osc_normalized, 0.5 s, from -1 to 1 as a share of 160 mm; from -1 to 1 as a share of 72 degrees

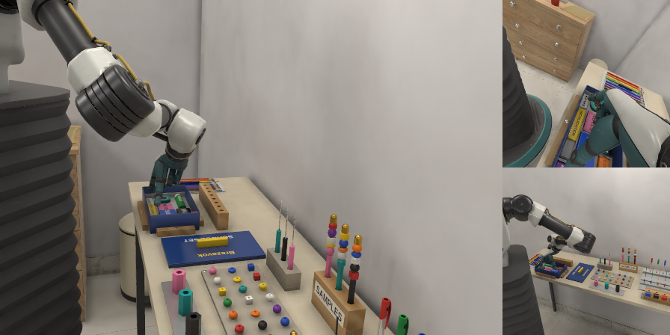R 248 -282 63, -22 15 -96, 75 66 -7, 79, tips 15 -16 121, 22 112 121, 6 43 74, -10 41 66, -21 39 60. Base. Camera -666 -972 494, 87 41 -29, 44 -90 5

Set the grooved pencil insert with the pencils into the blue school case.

[0.002, -0.004, 0.098, 0.000, 0.000, 0.000, -0.65, 0.000, 0.000, 0.000, 0.000, 0.000, 0.000, 0.000, 0.000, 0.000, 0.000, 0.000, 0.000, 0.000, 0.000, 0.000, 0.000, 0.000, 0.000]
